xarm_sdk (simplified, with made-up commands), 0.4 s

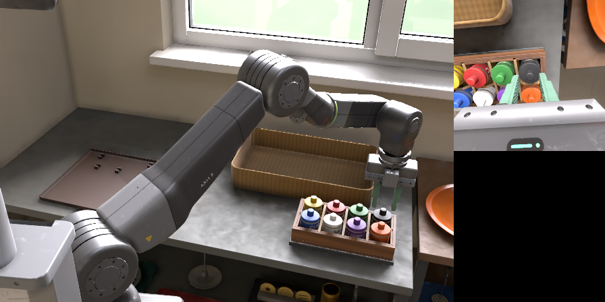R 505 -560 106, 0 0 -100, -18 -98 0, 34. Base. Camera -540 -289 858, 85 9 -51, 11 -99 0
arm.set_servo_cartesian([505.4, -559.7, 105.9, -180.0, -0.1, -10.5])
arm.set_gripper_position(265)
base.move(0.0, 0.0, 0.0)

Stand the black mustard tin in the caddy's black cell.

arm.set_servo_cartesian([482.6, -536.1, 169.0, -180.1, -0.1, -10.6])
arm.set_gripper_position(555)
base.move(0.0, -0.1, 0.0)
